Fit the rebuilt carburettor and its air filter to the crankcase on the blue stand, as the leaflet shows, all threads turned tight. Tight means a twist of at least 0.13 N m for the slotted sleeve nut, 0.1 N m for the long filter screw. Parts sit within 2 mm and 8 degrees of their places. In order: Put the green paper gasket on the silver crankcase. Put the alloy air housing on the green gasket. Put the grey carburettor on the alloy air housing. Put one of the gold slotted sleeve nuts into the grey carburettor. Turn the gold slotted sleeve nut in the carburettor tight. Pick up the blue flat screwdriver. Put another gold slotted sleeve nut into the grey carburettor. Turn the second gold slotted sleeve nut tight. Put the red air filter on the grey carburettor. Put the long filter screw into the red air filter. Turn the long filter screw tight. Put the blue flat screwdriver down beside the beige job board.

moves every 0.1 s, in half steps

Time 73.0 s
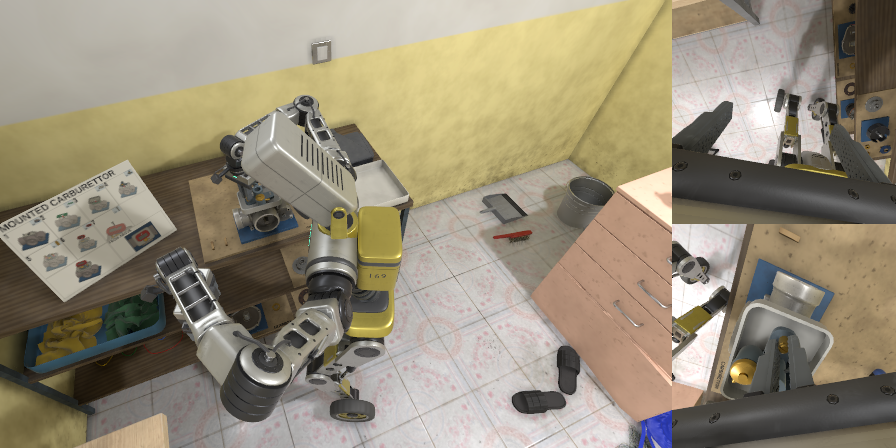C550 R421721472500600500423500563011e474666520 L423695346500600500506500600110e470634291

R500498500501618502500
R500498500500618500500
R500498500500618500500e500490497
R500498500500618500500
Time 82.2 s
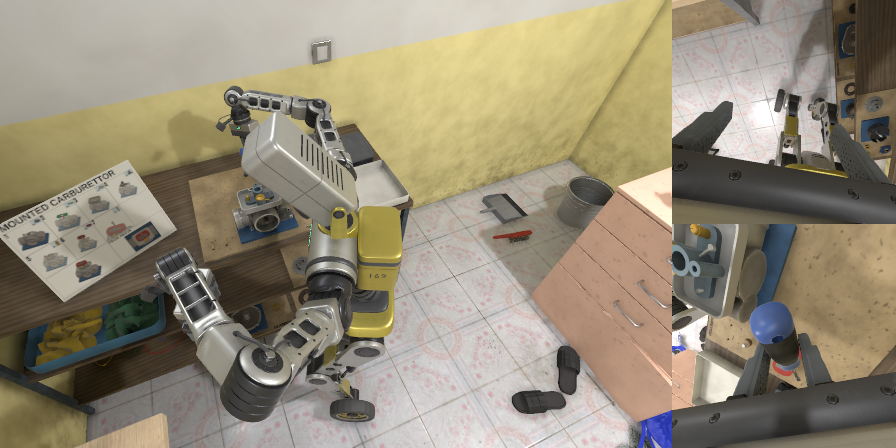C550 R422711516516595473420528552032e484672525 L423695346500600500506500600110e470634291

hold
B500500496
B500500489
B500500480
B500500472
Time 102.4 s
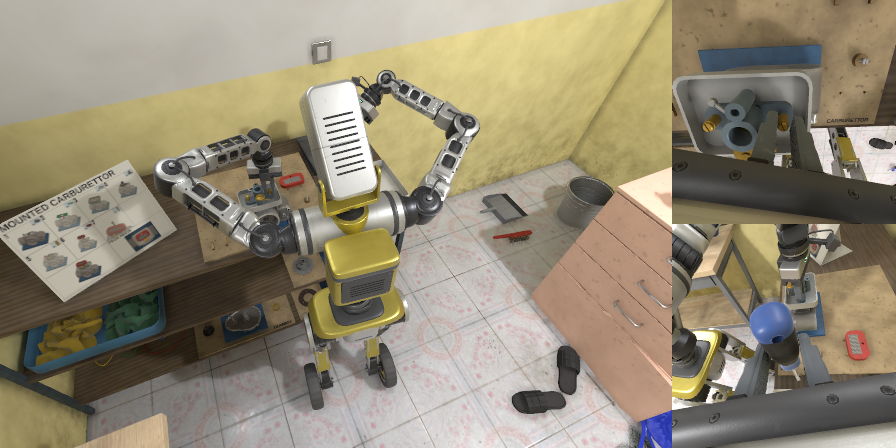C550 R502675501428555457449501586032e598663485 L440721479500600500598500522016e392655426

L500500500500380500500
L500498500500382500500e507480496
L500500500500382500500
L500500500500382500500e510480497
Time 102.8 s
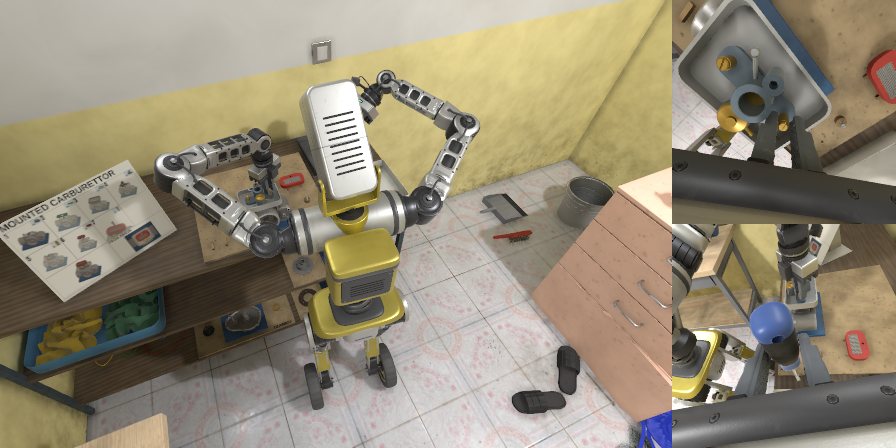C550 R502675501428555457449501586032e598663485 L440721479500600500544500590016e394650426

L500500500500382500500
L500500500500382500500e510478497
L500500500500390500500
L500500500500430500500
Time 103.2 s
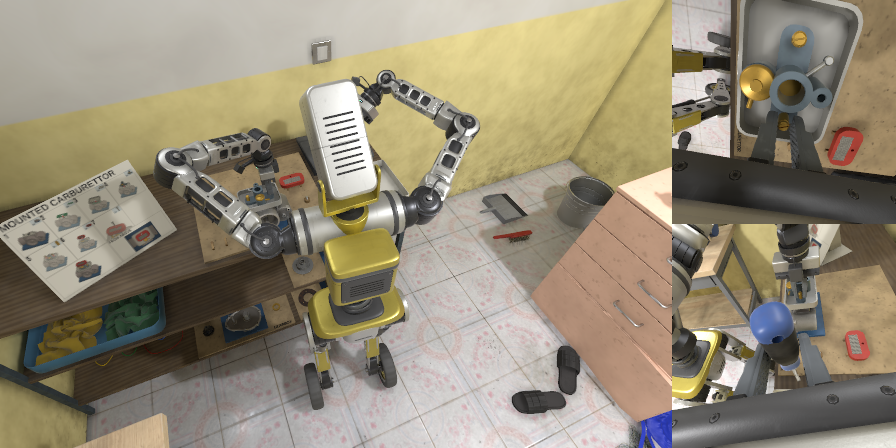C550 R502675501428555457449501586032e598663485 L440721479500600500460500592016e396646425

L500500500500474500500
hold
hold
L500500500500550500484e497506500
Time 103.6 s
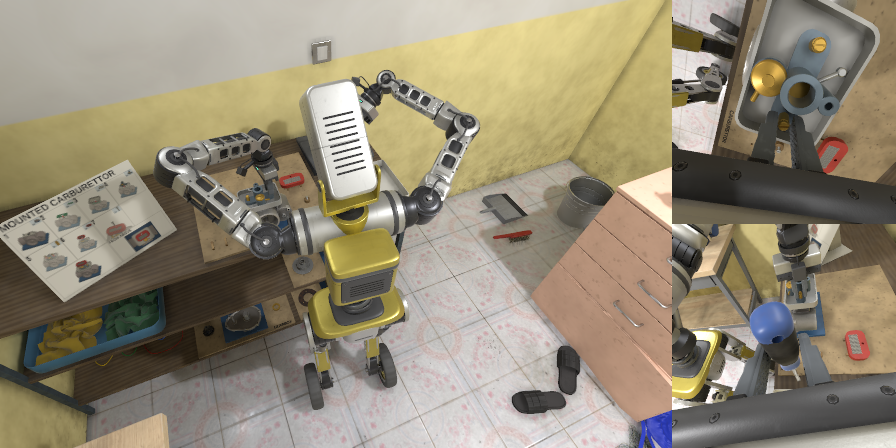C550 R502675501428555457449501586032e598663485 L440721479500600500450500586016e396646425

L502500499500600500500
L500500500500618500500
L500500500500618500500e488518502
L500500500500618500500
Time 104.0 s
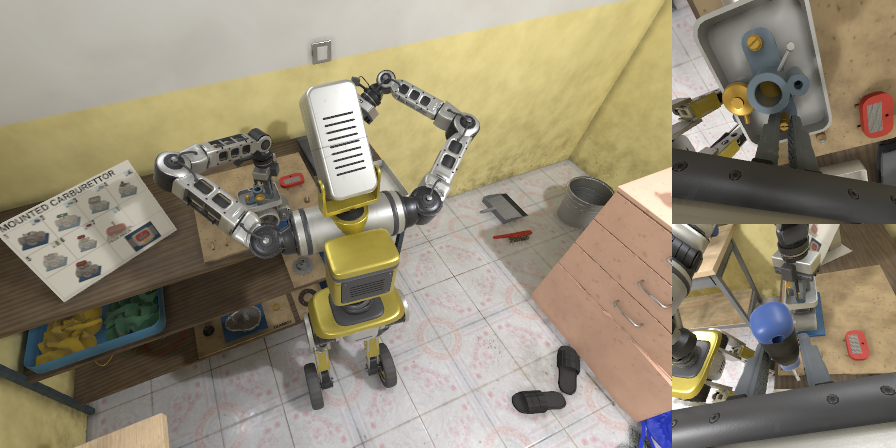C550 R502675501428555457449501586032e598663485 L440721479500600500528500596011e394650426

L500500500500620500500
L500500500500620500500e492516499
L500500500500618500500
L500500500500618500500
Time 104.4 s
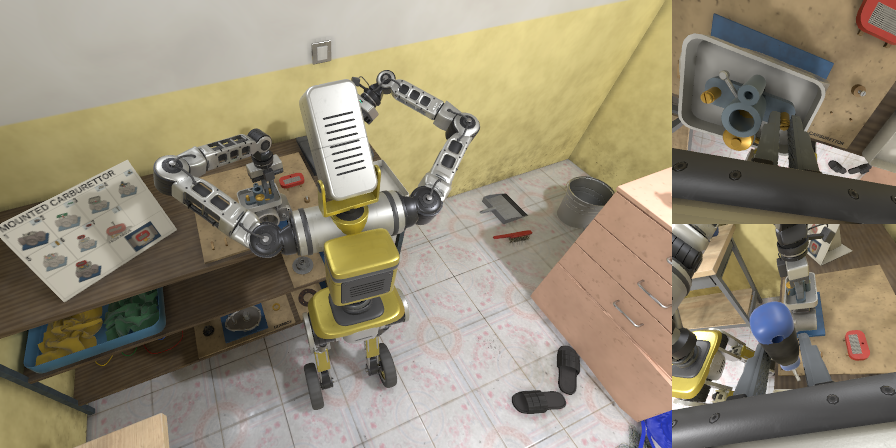C550 R502675501428555457449501586032e598663485 L440721479499600500588501548011e392654426

L500500500500620500500e493514501
L500500500500620500500
L500500500500618500500e494512500
L500500500500618500500
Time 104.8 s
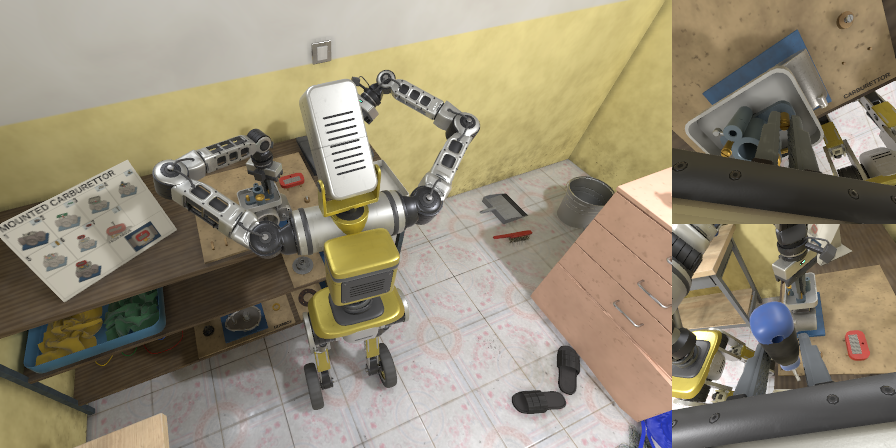C550 R502675501428555457449501586032e598663485 L440721479500600500588501452011e391657426

L500500500500618500500
L500500500500618500500e496512501
L500500500500620500500
L500500500500620500500e498510501
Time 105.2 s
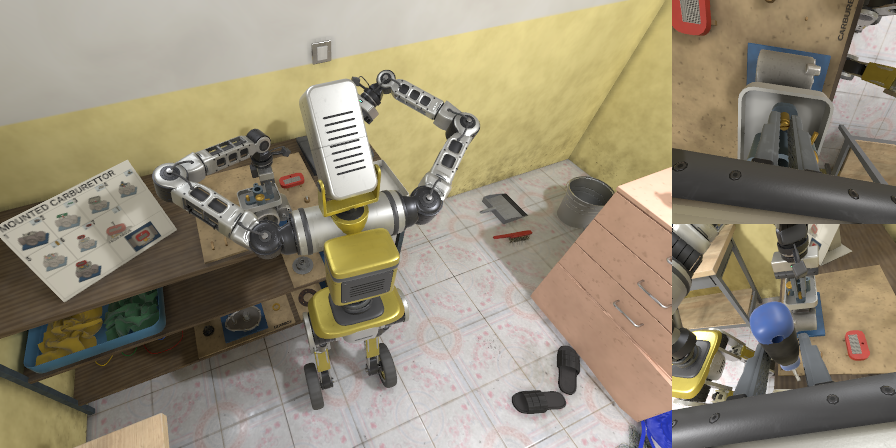C550 R502675502428555457449501586032e598663485 L440721479500600501517501402011e390660426

L500500500500618500500
L500500500500618500500
L500498500500620500500e497510503
L500498500500620500500
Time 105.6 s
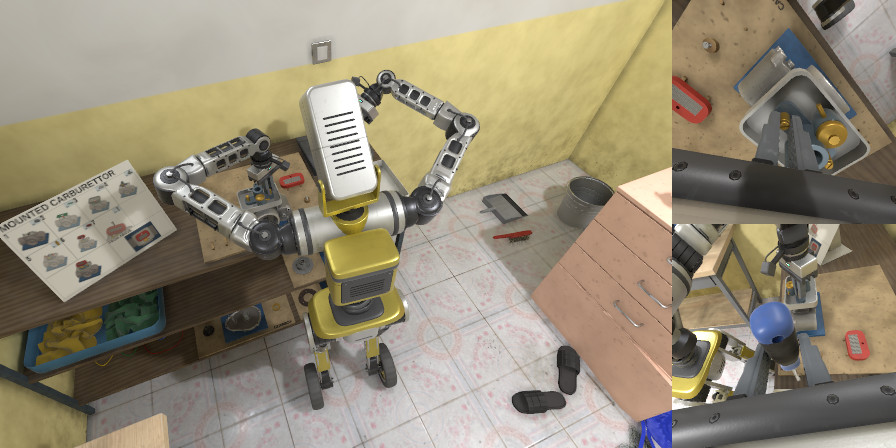C550 R502675502428555457449501586032e598663485 L440721479501600500434500425011e389663427

L500498500500618500500e498506501
L500498500500618500500
L502498499500618500500
L500498500500618500500e498506501
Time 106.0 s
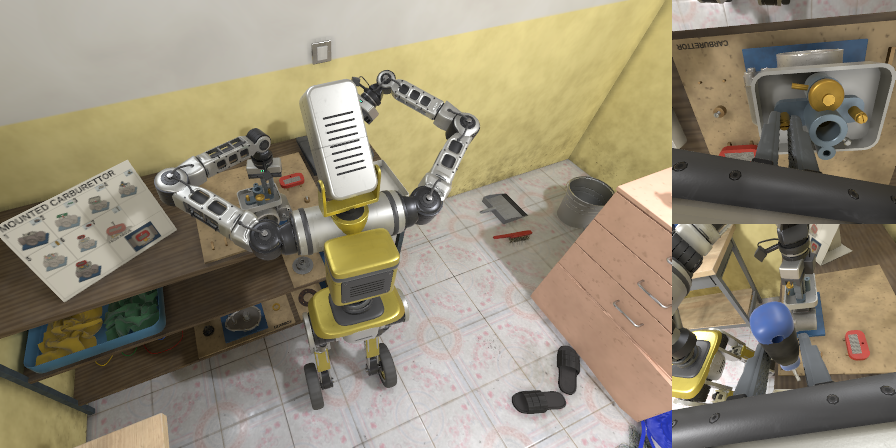C550 R502675502428555457449501586032e598663485 L440721479500600500400500504011e389665428

L500498500500612500500
L500498500500570500500
hold
hold
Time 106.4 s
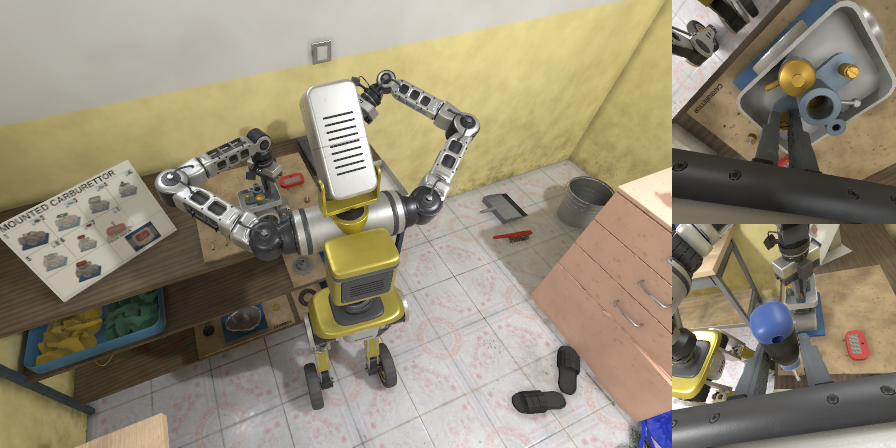C550 R502675502428555457449501586032e598663485 L440721479500600499416501554011e389666428

L499498498500500500500
hold
L499498498500492500510
L499498498500450500505
L500500500500406500500e503486497
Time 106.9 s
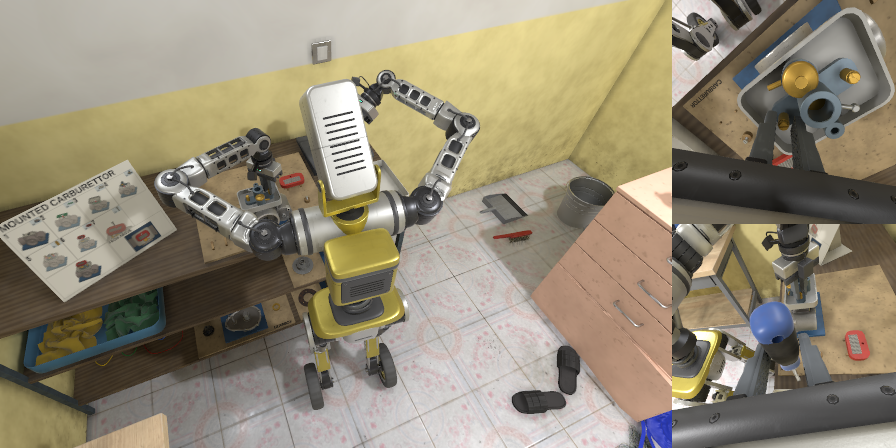C550 R502675501428555457449501586032e598663485 L440720479500600500409500540016e389666428

L500502500500386500500
L502500499500382500500
L502500499500382500500e502490499
L500500500500382500500
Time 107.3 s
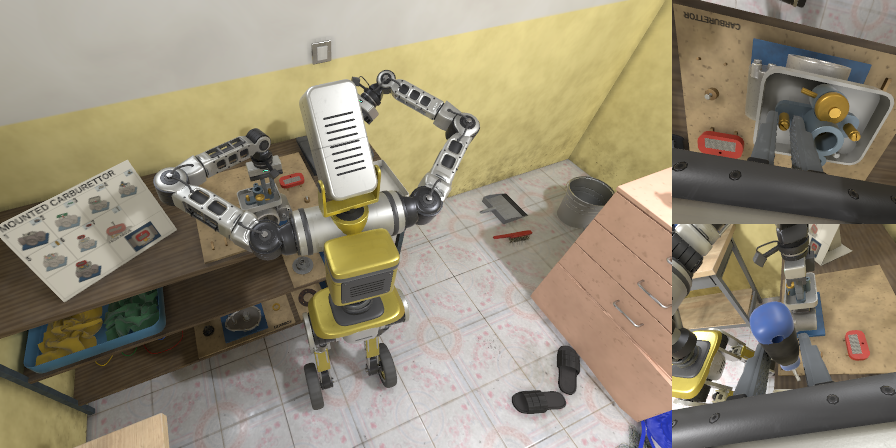C550 R502675501428555457449501586032e598663485 L440721479500600500410500456016e389664427

L500500500500380500500e503486497
L500502500500380500500
L500500500500382500500
L500500500500382500500e504486499
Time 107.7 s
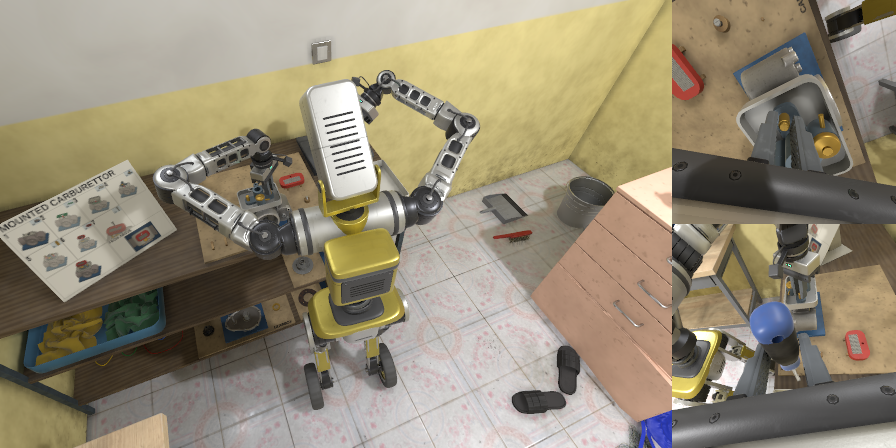C550 R502675501428555457449501586032e598663485 L440721479500600501478501402016e390662427

L500500500500382500500
L502500499499382498500
L502500499499380498500e506482498
L500500500500380500500
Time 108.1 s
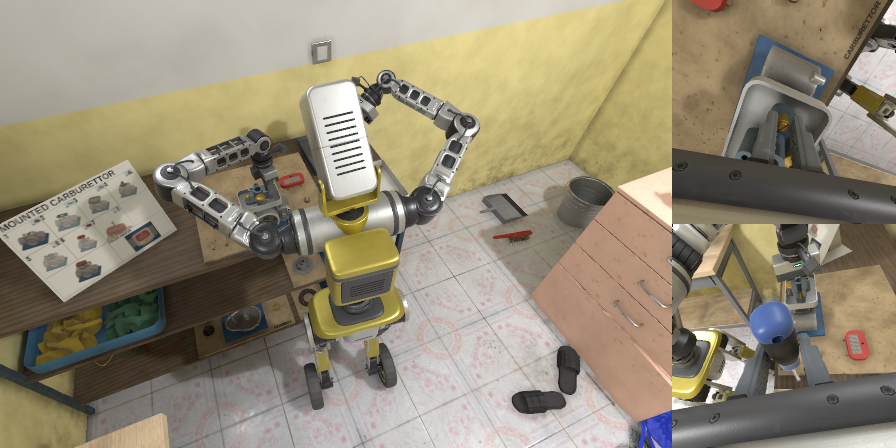C550 R502675502428555457449501586032e598663485 L440721479500600500562500422016e391658426

L500498500500382500500
L499500498500382500500e504488499
L498500501500382500500
L501500502500382500500e506482498
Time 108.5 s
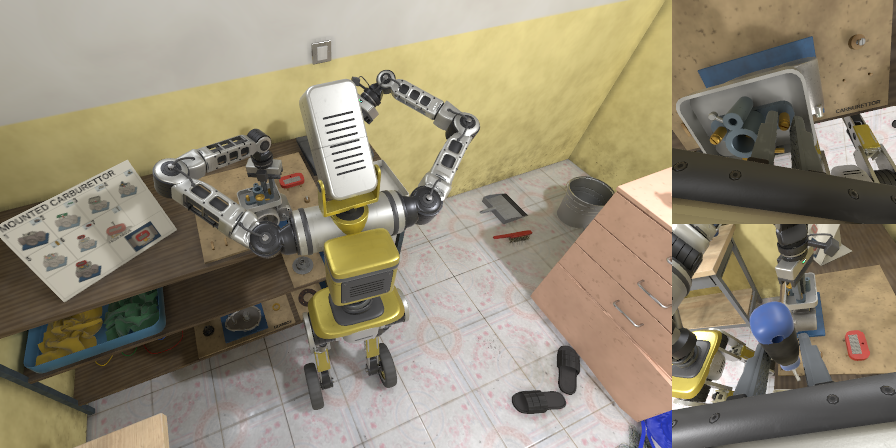C550 R502675501428555457449501586032e598663485 L440721479500600500600500499016e392655426

L500500500500380500500
L500500500500380500500e507482496
L500500500502382499500
L500498500502382499500e509478495
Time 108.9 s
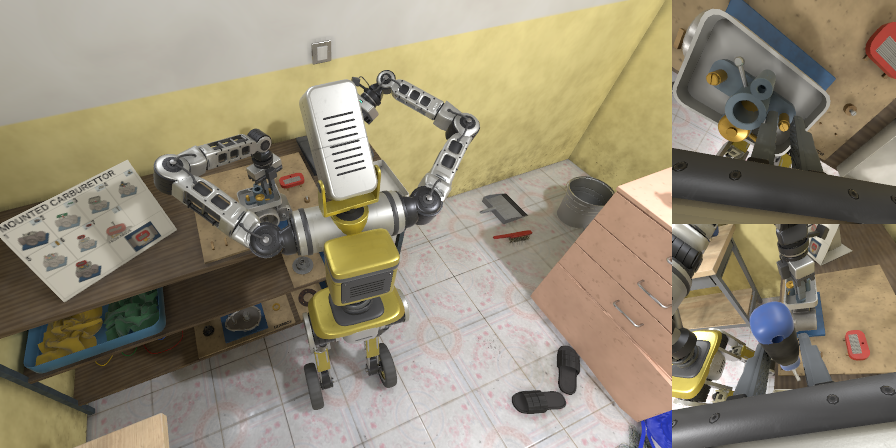C550 R502675502428555457449501586032e598664485 L440721479500600500563500578016e393652425

L502500499499382498500
L500500500500382500500
L498500501500380500500e510480497
L500500500500388500500
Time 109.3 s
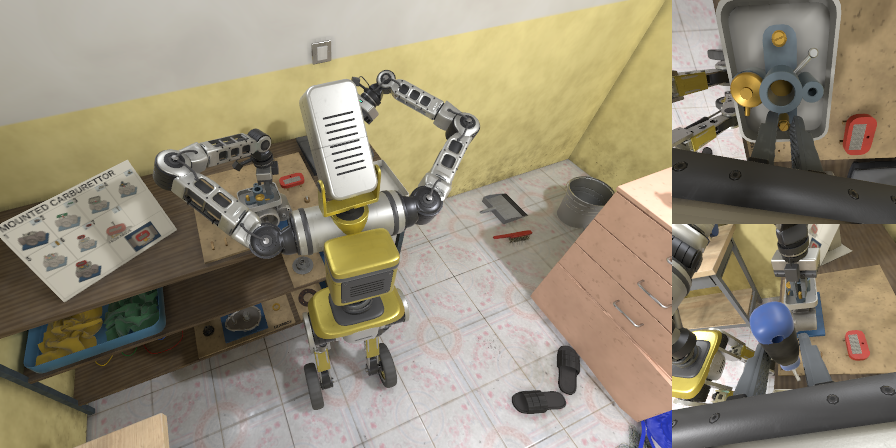C550 R502675502428555457449501586032e598663485 L440721479500600500479500598016e395647425

L500500500500432500500
L500500500500476500500
hold
hold
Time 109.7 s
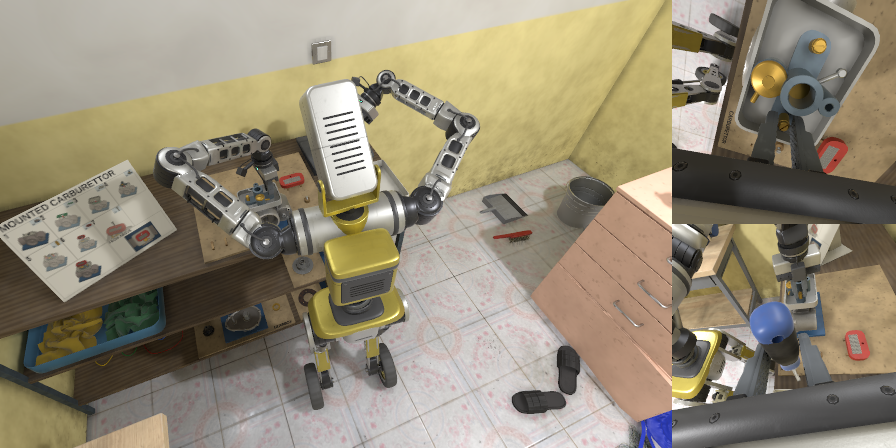C550 R502675502428555457449501586032e598663485 L440721479500600500450500586016e396646425

L502500499500550500484
L502500499500600500500e490516501
L499500498500618500500
L500500500500618500500e488522502
